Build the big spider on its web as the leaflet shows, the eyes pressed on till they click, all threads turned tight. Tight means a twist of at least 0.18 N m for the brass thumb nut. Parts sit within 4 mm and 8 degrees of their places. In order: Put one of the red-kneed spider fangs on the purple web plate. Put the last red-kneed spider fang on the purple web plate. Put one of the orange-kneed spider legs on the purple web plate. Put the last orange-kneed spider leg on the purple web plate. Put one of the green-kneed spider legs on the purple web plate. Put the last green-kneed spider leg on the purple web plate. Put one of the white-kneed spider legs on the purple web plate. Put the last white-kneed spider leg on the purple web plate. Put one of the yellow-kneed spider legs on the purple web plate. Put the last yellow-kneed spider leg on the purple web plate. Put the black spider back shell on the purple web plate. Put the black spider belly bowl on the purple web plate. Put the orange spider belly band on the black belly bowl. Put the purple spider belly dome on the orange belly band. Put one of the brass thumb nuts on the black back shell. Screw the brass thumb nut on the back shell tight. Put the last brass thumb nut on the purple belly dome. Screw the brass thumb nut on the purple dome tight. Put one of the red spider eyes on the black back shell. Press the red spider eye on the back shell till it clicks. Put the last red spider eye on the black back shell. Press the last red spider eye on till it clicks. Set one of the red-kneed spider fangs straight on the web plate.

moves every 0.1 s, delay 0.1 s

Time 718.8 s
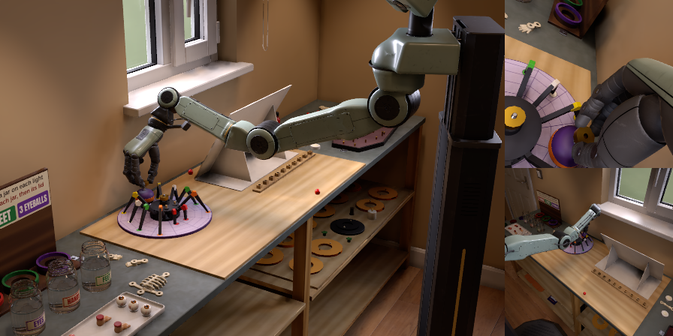C522 R413718767501600498422499438017t519536648i531571650m507573650r486551567e507679751

R500502499
hold
hold
hold
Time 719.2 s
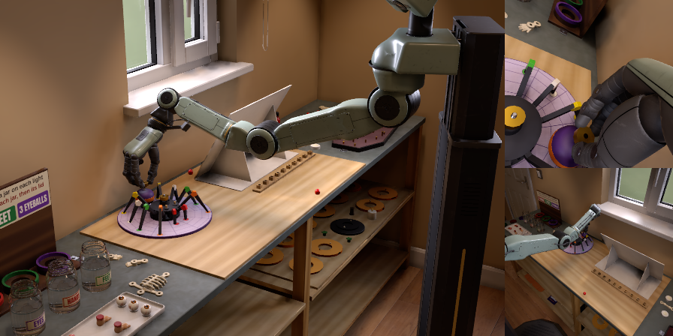C522 R413719766501600498422499438017t519536648i531571650m507573650r486551567e507679750

R500502500
R500505500i498493498m500494498
R500505500t502513497
R500503500
hold
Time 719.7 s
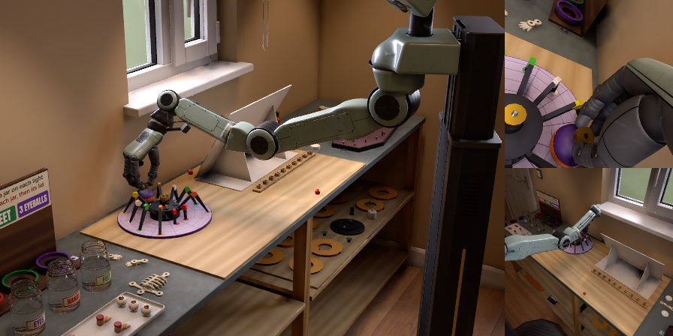C522 R413720767501600498422499438018t520536648i530572650m508573650r486551567e507680750

R500501500
hold
R500501500500502500500
R500501500501511500500
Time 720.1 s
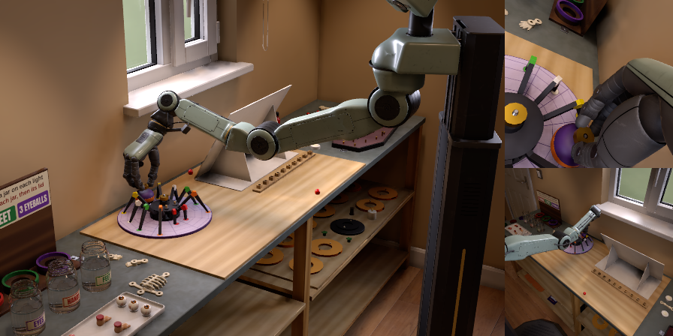C522 R413721766501600498421499438018t520536649i530572650m508573650r486551567e508680750

R500500500501521500500
R500500499502527500500
R500501500501531500500
R500501500501535500500
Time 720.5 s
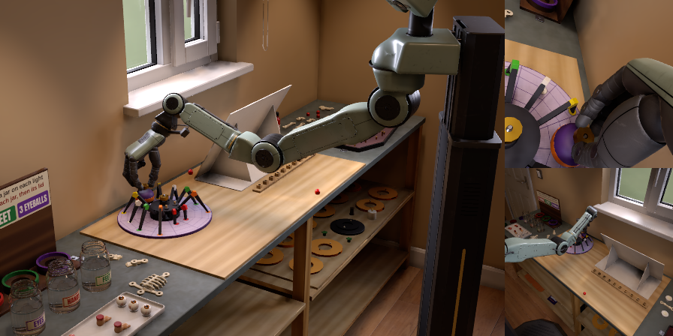C522 R413721766500600500406500467018t519536649i530571650m508573650r486551567e513693744

R500501500501537500500
R500501500500536500500
R499501500500536500500
R500501500501537499500
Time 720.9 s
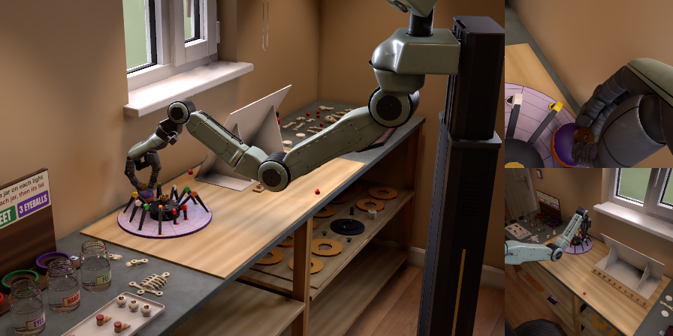C522 R413721766500600499404500528018t519536649i530571650m508573650r486551567e515701735

R500500500501536499500
R500501500501536500500
R500501500501537500500
R500500500500537499500
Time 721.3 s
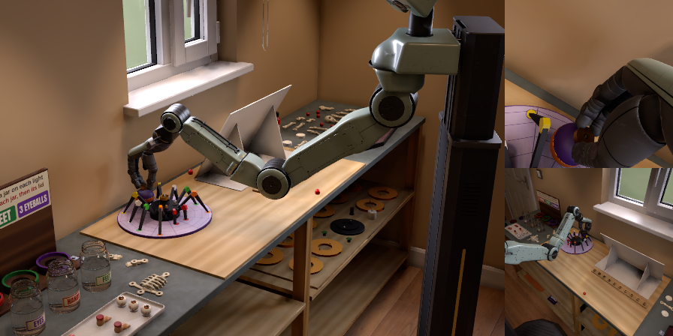C522 R413721767499600499429500570017t519536649i530571650m508573650r486551567e512701727

R500500500500536499500
R500500500501536499500
R500500500501535499500
R500500499500532499500
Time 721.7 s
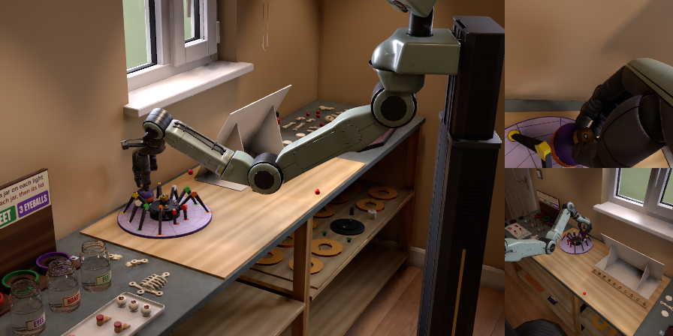C522 R413721767499600500483500598017t519536649i530571650m508573650r486551567e503690722

R500500500500527499500
R500500500500521500500
R500500499500519500500
R500500499500515500500t502509498i500495499m500496499
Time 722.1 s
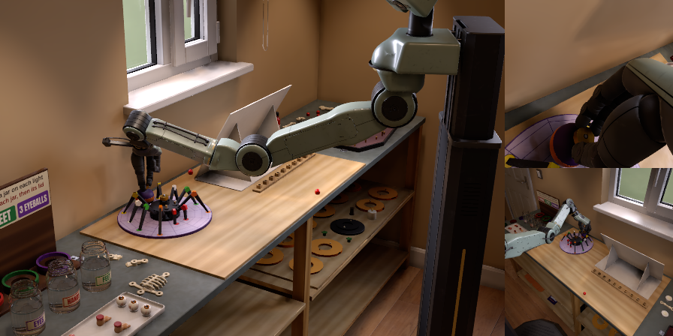C522 R413721767499600500515501599017t519536649i530571650m508573650r486551567e496675722

R500501499500501500500t501503500i500499500m500499500
R500501499500488500500t500499500i499500500m500500499
R500502499500482500500i499500500m500500499
R500503499500480500500t499499500i500500499m500501500
